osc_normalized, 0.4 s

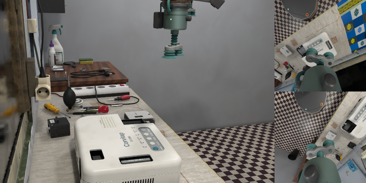R 455 51 1139, 0 0 -100, 0 100 0, 40. L 361 430 1055, 0 0 -100, 0 100 0, 40. Camera 128 1036 1154, 45 -85 -28, -88 -48 2

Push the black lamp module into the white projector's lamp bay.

[0.007, -0.001, -0.001, 0.000, 0.000, 0.000, -1.00, 0.083, -0.016, -0.046, 0.000, 0.000, 0.000, -1.00]
